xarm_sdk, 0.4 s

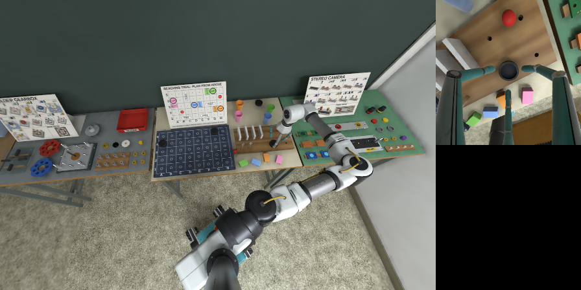R 272 -670 67, 0 1 -100, -100 0 0, 71, tips 0 -42 199, 37 21 199, -36 21 199. Base. Head -36 62. Camera 61 -51 1031, 38 -27 -89, -59 -81 -1
arm.set_servo_cartesian([271.8, -669.6, 66.9, -180.0, 0.4, -90.0])
arm.set_gripper_position(345)
arm.move_thumb(0.0, -42.0, 198.8)
arm.move_index(36.5, 20.7, 199.1)
arm.move_middle(-36.3, 20.8, 199.2)
base.move(0.0, 0.0, 0.0)
head.move(-36.1, 62.1)

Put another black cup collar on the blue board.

arm.set_servo_cartesian([272.5, -671.5, 38.4, -180.0, 0.4, -90.0])
arm.set_gripper_position(348)
arm.move_thumb(0.0, -41.8, 198.9)
arm.move_index(36.2, 20.6, 199.1)
arm.move_middle(-36.4, 21.0, 199.2)
head.move(-36.0, 62.1)
